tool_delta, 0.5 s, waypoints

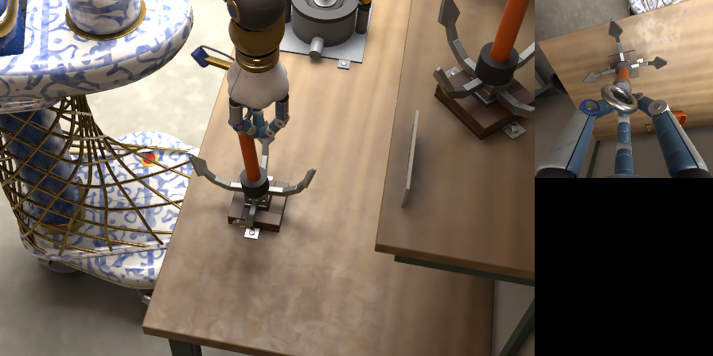R -12 907 743, 0 100 -1, 81 0 58, 0, tips 0 -5 147, 5 5 146, -6 3 147. Base. Camera 1127, 0 81 58, 100 0 0

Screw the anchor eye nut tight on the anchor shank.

R501500500500500518515t500514492i484489488m518490487 B500501500
